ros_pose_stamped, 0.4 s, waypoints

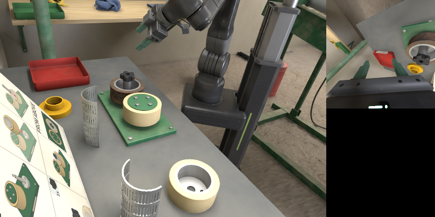R 366 222 213, 64 -31 -71, -20 82 -54, 66. Camera 205 1061 494, 4 -83 -56, -99 -13 11
pose: {position: {x: 0.3658, y: 0.2219, z: 0.2127}, orientation: {x: -0.192, y: 0.903, z: -0.236, w: 0.303}}
gripper: {position: 0.0662}

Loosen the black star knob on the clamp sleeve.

pose: {position: {x: 0.3738, y: 0.2631, z: 0.2045}, orientation: {x: 0.143, y: 0.955, z: -0.074, w: 0.249}}
